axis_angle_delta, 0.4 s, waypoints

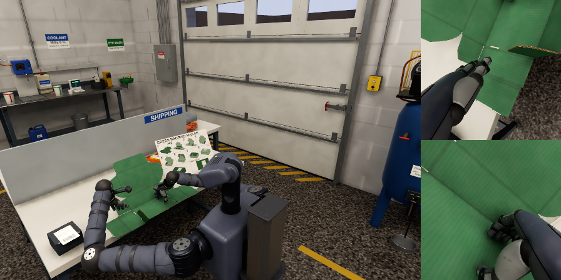R 654 -74 817, 1 1 -100, 100 3 1, 52, tips 14 15 124, 21 80 125, 4 84 125, -13 85 121, -28 87 109. L 581 237 900, -25 18 -95, -77 56 31, 29, tips 56 -104 74, 27 -143 97, 4 -153 101, -17 -145 97, -40 -123 85. Base. Camera -471 621 1739, 65 -65 -38, -71 -70 -2

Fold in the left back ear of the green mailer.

right position: 0.0 -0.1 -1.1; rotation: -0.58 0.81 -0.08 0.5; gripper: 5.8; thumb: 0.0 -0.3 0.1; index: 0.0 0.2 0.0; middle: 0.0 0.0 0.0; ring: 0.0 0.1 0.0
left position: 8.2 -4.2 -0.9; rotation: 0.14 0.19 0.97 14.6; gripper: 3.0; thumb: 0.0 0.0 0.0; index: 0.0 0.0 0.0; middle: 0.0 0.0 0.0; ring: -0.1 0.1 0.0; little: 0.0 0.0 0.0
base: 0.0 0.0 0.0
